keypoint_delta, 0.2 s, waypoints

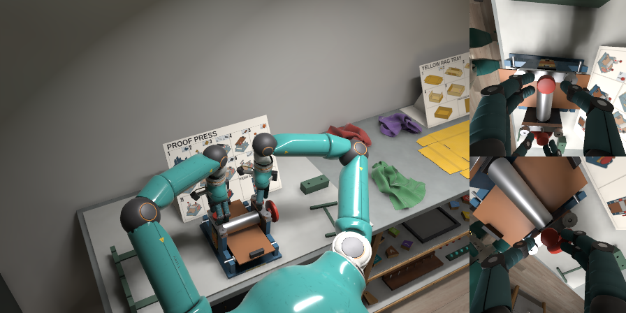R 84 996 1006, 0 100 1, 19 -1 98, 40, tips 0 -29 145, 12 28 147, -12 28 146. L -60 995 943, -1 100 0, -46 0 89, 40, tips 0 29 146, 12 -28 146, -12 -28 146. Base. Camera 1177, 0 63 78, 100 0 0

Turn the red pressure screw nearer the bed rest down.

R501500500528501507471500495t500500499i500500500m500501500 L499500500474500482526500517t500500500i500500500m500500500 B500500500
